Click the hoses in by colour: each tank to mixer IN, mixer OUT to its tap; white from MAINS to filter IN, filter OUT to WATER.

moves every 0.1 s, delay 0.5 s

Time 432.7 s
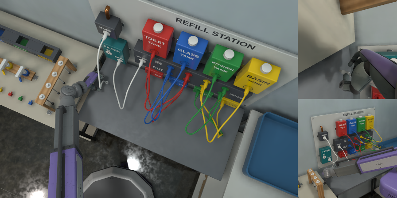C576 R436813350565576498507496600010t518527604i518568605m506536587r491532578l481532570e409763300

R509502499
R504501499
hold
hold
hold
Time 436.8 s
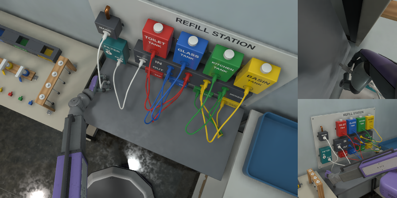C576 R445815352588540525471504596002t518532602i518563603m506536585r492531577l482532569e415777292

Ri500499500
Rt500504500i501496499
Rt500505500i501495499
Ri501495499
Ri500496499
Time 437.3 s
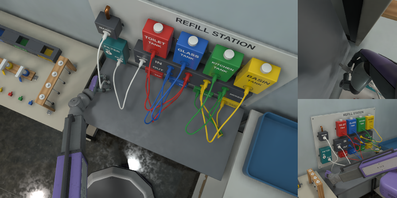C576 R445815352588540525471504596007t518529604i518566605m506537587r492531578l482532570e415777292

Rt500498500i500499500
Rt501510494i502488493m500499497r500500497l501500499
Rt503521487i505480485m500498496r500499496l501499496
Rt504527482i506476479m500498496r500499496l502499496
Rt504527482m500498496r500499496l502499496
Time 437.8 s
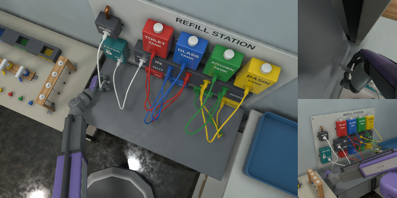C576 R445815352588540525471504596001t518533604i519561604m506537587r492531578l482532570e415777292

Ri506478481m500498496r500499496l502500496
R501497499m500499496r500499496l501500496
R501494498t504526479m500499496r500499496l501499496
R501487498502502501500m500499496r500499496l501499496
R500480497503503502500m500499496r500499496
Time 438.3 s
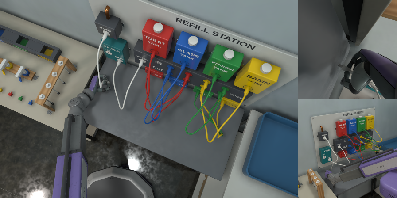C576 R445815352588540525471504596000t518535604i519557602m506534582r492530574l483531566e415777292

R500470496506506503500m500499496r500499496
R500461494508508505500i506477480m500499496r500499496l500501499
R500453493511511507500
R500451491514514508500m500500497r500500497l500501499
R500453492516517509500
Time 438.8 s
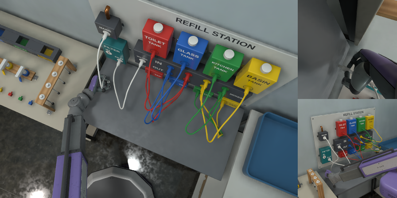C576 R445812352588541525472502596000t516536605i519557602m507533577r492529569l484530560e415773291

R500458492518518510500
R500463494519519511500
R501469494519520511500m500500499r500501498
R501473496520521511500
R501476496520521511500
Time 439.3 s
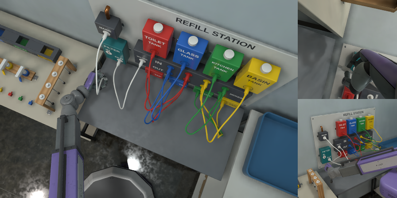C576 R445791348587547517491483598000t516536605i519558603m507532572r492528566l483531557e410757290

R500480498520521511500
R500484500520521512500
R500490504521521512500
R500493506520521511500
R500496507520521511500
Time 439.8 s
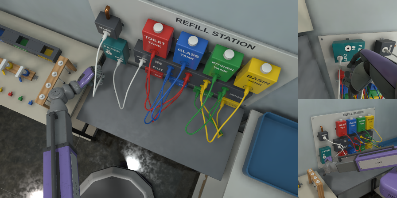C576 R445775345580560506529454584000t516536605i519558603m507532570r493529565l483531557e404747295

R500497507520521512500
R501498508520520512500
R501500510520520512500
R501502513520521512500
R502504516520521512500t505527477i506476479r499500498
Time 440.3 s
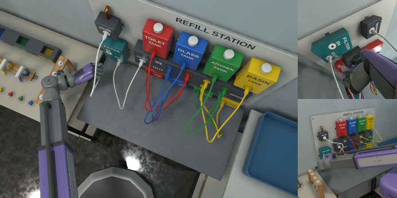C576 R444770346567574502565440547000t516536605i519558603m507532570r493529565l483531557e400741307

R504506518518519511500
R505507520517517510500
R505506519514514508500
R506504518510510506500
R506502513506506504500
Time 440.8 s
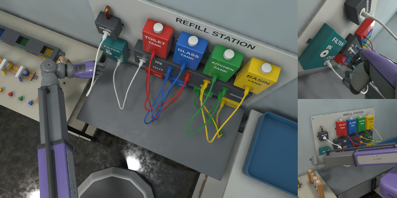C576 R443771352553585509585447498000t516536605i519558603m507532570r493529565l483531557e400738322

R505501509503503502500
R503500504
hold
hold
R500499499501500500500
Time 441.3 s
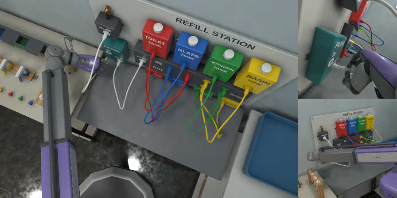C576 R445775362544588518587464466000t515537605i519558603m507532570r492529564l483531557e404736336

hold
hold
hold
hold
hold
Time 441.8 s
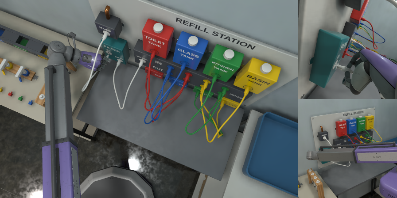C576 R446775364543588519586465463000t515537605i519558603m507532570r492529564l483531557e404737337

hold
hold
hold
hold
hold
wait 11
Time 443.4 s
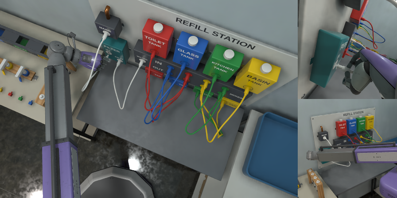C576 R446775365543588519586466463000t515537605i519558603m507532570r492529564l483531557e404737337

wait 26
R501498500502499500500
R502498500504498499500
R502498501506498497500
R502498502507497497500
R502498503506498498500
R502498504504499499500
R503499505
R504499506
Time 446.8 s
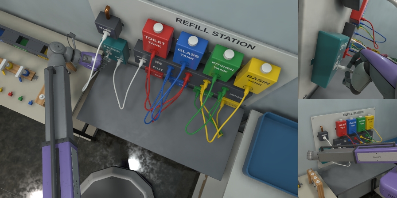C576 R446775365544586524587466463000t515537605i519558603m507532570r492529564l483531557e404737335

R504499506
R504499506
R504499506
R503500505
hold
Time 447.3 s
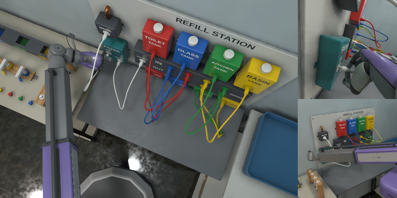C576 R447775368546584530586466463000t514537605i519558603m507532570r492529564l483531557e405738335

hold
Rt508525480i506477481m500500501r500501500l500500502
Rt506515490i503487491m500501507r500501504
Rt504500498i500501500m500503514r500501506l500500508
Rt504494501i499507502r499502512l500501512
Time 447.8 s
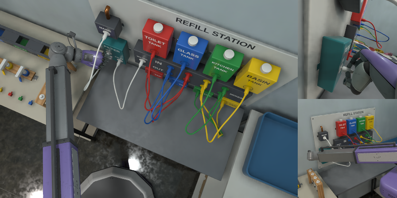C576 R448774369546584530586466463000t513537605i519558603m507532570r492529564l483531557e405738337

Rt504492501i499507502m500502505r499502509l500502512
Rt503492502i499506502m499501503r499502506
Rt501497499i500502500m499501503
Rt500501498l500501503
Rm500501502
R501499498i500499500l500501502
R500500497499500500500
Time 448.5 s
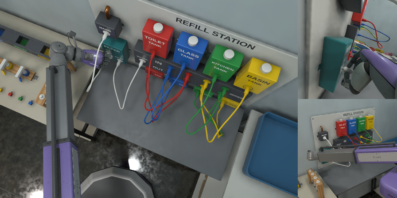C576 R448775370546584530586466463004t517531606i518564605m507535583r491531577l482532569e405738338

R500501495
R500501495l501501501
R500500496r500499499
hold
R500499498
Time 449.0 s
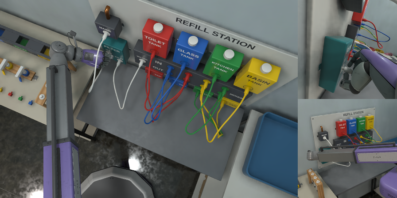C576 R448775370546584529586466463005t518530604i518565605m506536586r491532579l482532571e405738338

hold
Rr501499498
hold
Rt500501500i500498499l501500500
Rt500505500i500495499r500500499
hold
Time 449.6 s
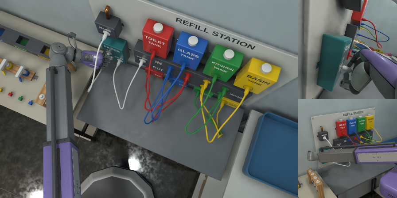C576 R448775369546584529586465464005t518531604i518565605m506536586r491532579l482533571e405739337

Ri501496499
Rt500502500i500501500
Rt500503498i501494497l500500499
Rt501514492i503484490m500499497r500499496l501499497
Rt503523484i506476481m500498496l501499496
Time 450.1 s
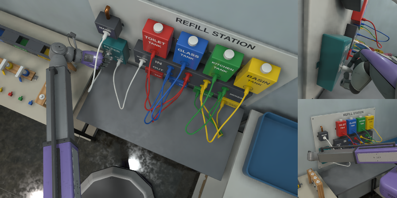C576 R448775369546584529586465464000t518534604i518562604m506536586r492531578l482532571e405739337

Rt504526481i506475479m500498496r500499496l502499496
R501499501500501500500t504527480m500498496r500499496l502499496
R502499503501502500500t504527478m500498496r500499496l502500496
R503499506502503499500m500499496r500499496l501499496
R504500509503504499500m500499496r500499496l501499496
R505500511504504499500t505527478i506477480m500499496r500499496l500499496
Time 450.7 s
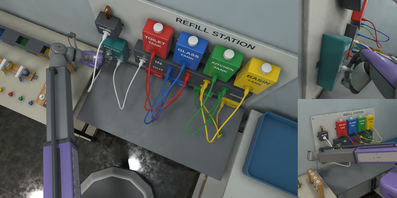C576 R448775369546584529586466463000t517535604i519557602m506535583r492531575l482531567e405739337

R505501512504504499500m500499496r500499496
R505501512502503499500m501499496r500499496
R505502510501502499500m500500496r500500496l500501499
R504502507
R505502507
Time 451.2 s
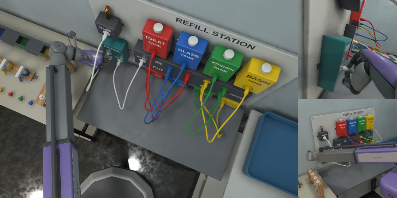C576 R448775370548583529584466458000t515537605i519558603m506533577r492529570l484530561e404740340

R506501506499499501500i506475479m500501498r499500497l501501499
R506501506499498501500
R505501504499497501500
R504501501499497500500
R502501498498497501500
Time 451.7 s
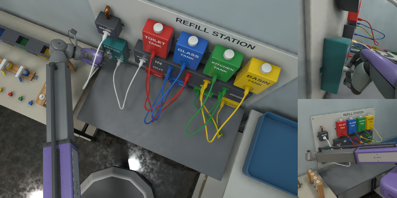C576 R448775371551581530582466454000t513537604i519559603m507532572r492529566l483530558e404740342

R501501496498497501500
R501501497
hold
hold
Rt506525481i505478483m500500501r500501500l500500502
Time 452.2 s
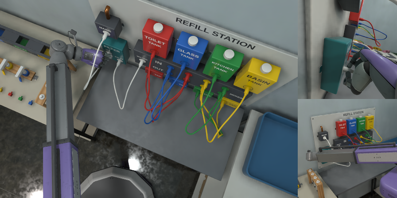C576 R448775371549581531584466458000t514537604i519558603m507533570r492529564l483531557e405740339

Rt503511492i501492494m500501507r500501505l500501504
Rt502493500i498510501m500500509r500501506l500501511
R501501498t501485501i498517502m500503513r499502512l500500508
Rt500483501i497519503m500501505l499500507
Rt500488502i498512502m500501503l499501505
Rt500496500i499503501m499502505r500501503l499501506
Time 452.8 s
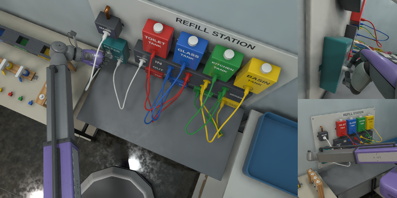C576 R448775371548582531585466460000t515537605i519558603m507533571r492529565l483531557e405739338

Ri500499500r500501503l500502506
R500497498t500501499l500502506
R499495498
R495491497i500499500
R489485495
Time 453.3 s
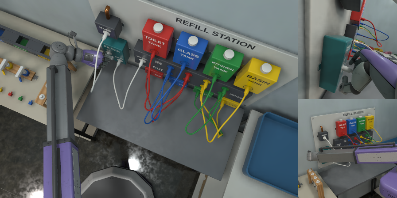C576 R448775370548582531585466460021t516520606i516577605m507534582r491531576l482532568e405740338

R480480491r500499498l501500500
R472476487l501499498
R465473483500500502500
R460471479500500505500l501500498
R458470473499500507500r500500499l501500499
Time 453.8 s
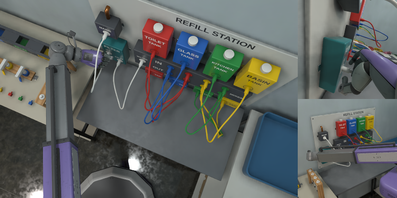C576 R447773370547582531585466460020t516521605i516576605m506536587r491532580l481533573e403737337

R459470468499500509500
R461471463499500510500
R465474458499500510500
R470478455499500508500
R475483457499500507500
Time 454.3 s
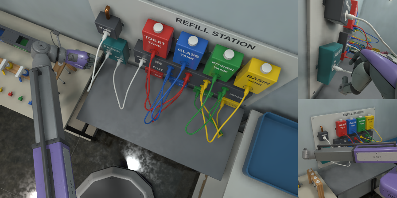C576 R430761362544584531587469460020t516521605i517576605m506536587r491531579l481532571e389723329

R482487464499500505500
R489491475499500504500
R494495486
R498498494
hold
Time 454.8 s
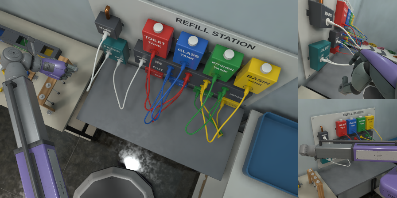C576 R411748343531590530590482461020t516521605i517576605m506536587r492531578l482532571e379708310

hold
hold
hold
hold
hold
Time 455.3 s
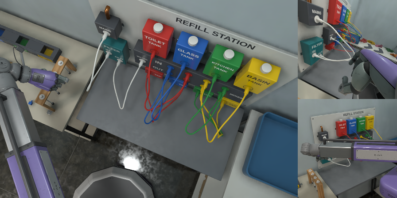C576 R406745334527592530591486462020t516521605i517576605m506536587r492531578l482532571e377704303

hold
R504494500t501503499i501496500
R507487501501500500500t501504499i501495500
R513475503t501504499i501495500
R518465503t500504500i500495500
R525457503501500500500t500503500i500495500
R532452503
R542454501502500500500t500502500
R549461499503500500500t500500499i500498499
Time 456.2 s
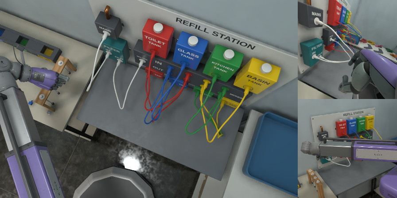C576 R409741335527592530591486461015t517524604i518571605m506536587r492531578l482532571e380700304

R558468495503499500500t500505498i501493497m500499497r500499497l501500498
R563475493503499500500t500501500i500500499m501500500r499500500l501500500
R567480490503500500500t501503499i501497499m500500499r500500499l501500500
R568485489t500499501i499503502m500501501r500501501
R571490488502500499500
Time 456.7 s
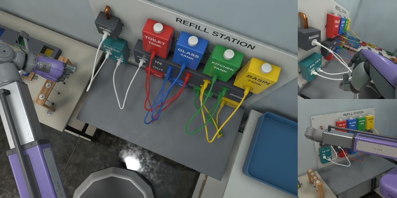C576 R426719336526591532591488461009t517528604i518567605m506536587r492531578l482532571e395682304

R571493488503500499500i499503501m500500501
R570496487t500499500i500501500
R570497486502500499500
R571498486502500499500
R572498486
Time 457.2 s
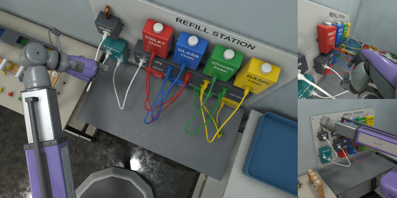C576 R459710332525590536592490462006t517530604i518565605m506536586r492532578l482532570e423675297

R570499487502500499500
R568500489502500499500
R567503491502500499500
R565506494502500499500
R560511496
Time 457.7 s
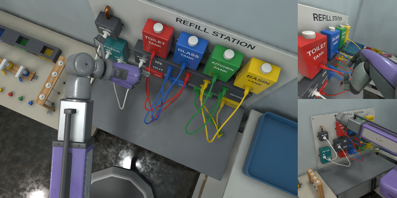C576 R495708326525589539592491462007t517529604i518566605m506536587r492532578l482532570e452674289

R555515498
R544521499501501500500
R535525500
R523530500501500500500
R514532500501500501500
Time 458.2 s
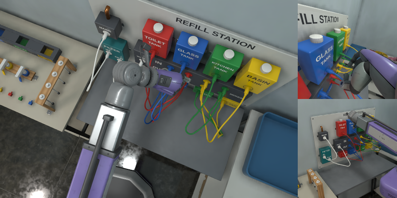C576 R527710322525588541592491462007t517529604i518566605m506536587r492532578l482532570e479676286

R509533499
R508532498
R508528498500500499500
R509525498499500497500
R511524498498500494500
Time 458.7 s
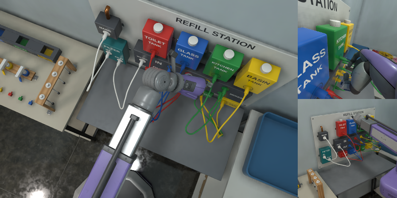C576 R543724322525587542592493461007t517529604i518566605m506536587r492532578l482532570e493687286

R513525499497500493500
R514525501498500494500i499500500
R513522502498500496500i499500500
R512518502
R510514502
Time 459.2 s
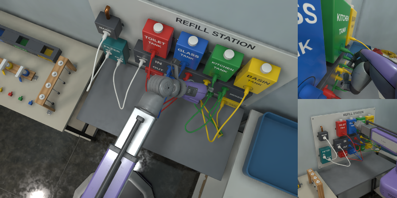C576 R547737321529587541591488461007t517529604i518566605m506536587r492532578l482532570e495700286

R508510501
R506506501
R504504501
hold
hold
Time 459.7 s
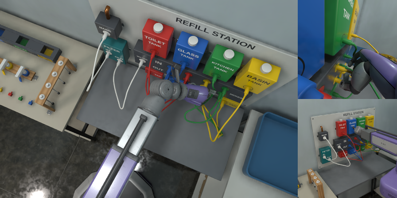C576 R553746321536585538590479462007t517529604i518567605m506536587r492532578l482532570e497710288

hold
R501500500
R500497500
R497493500
R493489500501500502500
R488485500501500503500
R484482501501500504500
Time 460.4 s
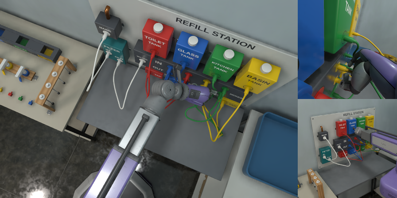C576 R554747322536585538590479462007t517529604i518567605m506536587r492532578l482532570e498711288

R481480502502499505500
R480479504502499506500
R482478504502499506500
R487482503501500505500
R492487502501500503500
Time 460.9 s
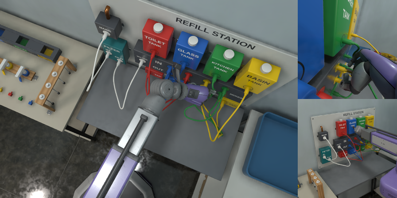C576 R551743321534586539590482461007t517529604i518566605m506536587r492532578l482532570e495705287

R494492501
R497495500
hold
hold
hold
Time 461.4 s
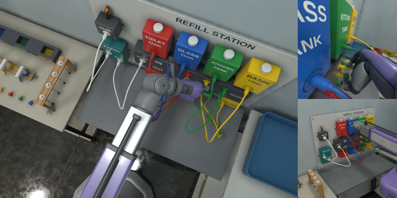C576 R542734323526587542592492461007t517529604i518566605m506536587r492532578l482532570e491696288

hold
hold
R499500499
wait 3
R500501500
R501504500501500501500
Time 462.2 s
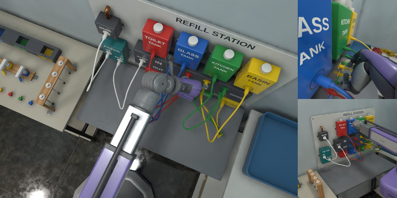C576 R541732324525587542592492461007t517529604i518566605m506536587r492532578l482532570e491695288

R502509499
R505513498
R508515498
R512516497499500499500
R515515496498500496500
R517514495498500494500
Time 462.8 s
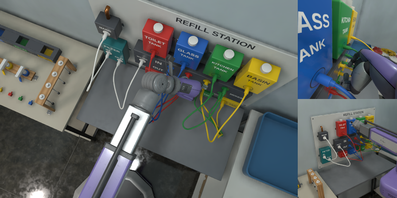C576 R541735324524587543592494461007t517529604i518566605m506536587r492532578l482532570e491696287

R516513496498500493500
R515511496497500494500
R512510497498500495500
R510508498499500497500
R506506499
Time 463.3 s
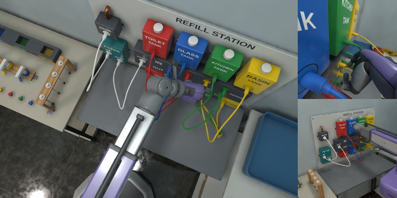C576 R547743323528587541592489461007t517529604i518566605m506536587r492532578l482532570e495704287

R504504499
hold
hold
hold
Rt500502500i500498500
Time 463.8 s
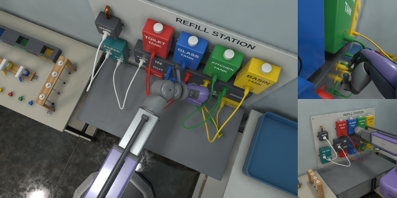C576 R553748322534586539591481462007t517529604i518566605m506536587r492532578l482532570e498710288

Rt500505500i501495499
hold
Ri501495499
Rt500502500i500495499
Ri500496499
Rt500502500i500501500
Rt500503500i500501500
